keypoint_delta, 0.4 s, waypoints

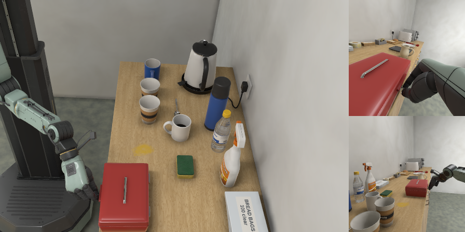R -178 1147 722, 46 88 -11, 8 -16 -98, 0, tips 18 48 148, 22 64 149, 8 54 76, -13 51 67. Camera 1186, 6 70 71, 100 -9 0

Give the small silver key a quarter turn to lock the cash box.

R502500471497495560495508550t506525489i504479490m500500500r500500500
